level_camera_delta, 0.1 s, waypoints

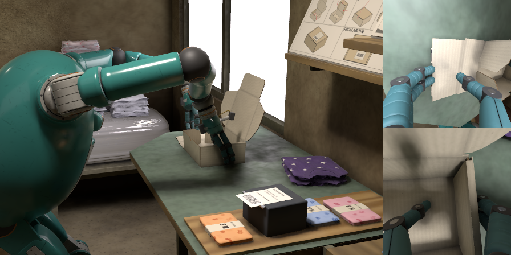R 110 547 1577, 37 93 -1, 25 -11 -96, 68, tips 0 -40 145, 12 45 147, -12 45 147. L 12 541 1866, 14 88 -44, 26 -47 -84, 40, tips 0 26 146, 12 -31 147, -12 -32 147. Base. Camera 571, 0 27 96, 100 0 0

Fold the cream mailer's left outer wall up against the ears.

R500512499497500501522t500478500i500500500m500500500 L502495496468500490484i500513498m500513499 B500499500
